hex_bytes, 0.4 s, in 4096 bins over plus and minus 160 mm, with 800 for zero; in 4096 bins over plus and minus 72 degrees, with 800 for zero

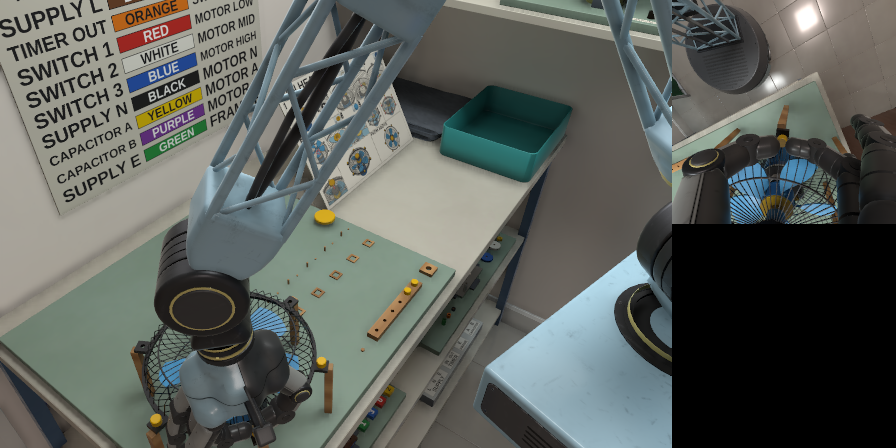R -92 613 353, 8 100 3, -90 9 -42, 6, tips 0 -17 159, 30 95 176, 0 12 160, -30 95 176. Base. Camera 763, 1 63 78, 100 -2 0

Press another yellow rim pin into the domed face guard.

800804843800800800FFF800800800800800800800800800800800800800800800
